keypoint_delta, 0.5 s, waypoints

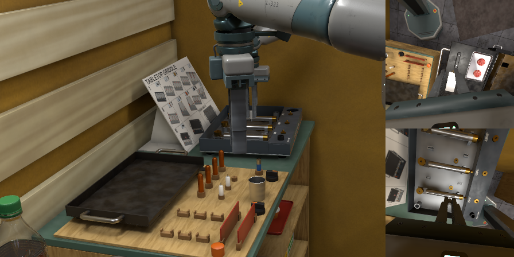R 171 542 1791, 0 100 0, 97 0 -25, 11. L 63 329 908, 0 100 0, 3 0 -100, 28. Base. Camera 1528, -2 31 95, 100 6 0

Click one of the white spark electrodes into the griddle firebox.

R508559527510501499488501504 L499500500501501500501501500 B500500500
